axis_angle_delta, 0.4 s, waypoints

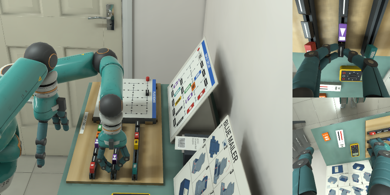R 372 -146 305, 0 0 -100, 0 100 0, 126, tips 0 -75 146, 12 74 147, -12 74 147. L 473 74 53, 1 -1 -100, 99 15 1, 9, tips 0 13 145, 12 -14 146, -12 -14 146. Base. Camera 730 -906 931, -13 84 -52, 99 16 2

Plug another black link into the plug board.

right position: 0.0 0.0 0.0
left position: -0.1 0.1 4.1; rotation: -0.08 0.04 1.00 5.4; gripper: 0.0; thumb: 0.0 -2.6 -1.4; index: 0.0 2.2 -1.1; middle: 0.0 2.2 -1.0
base: 0.0 0.0 0.0
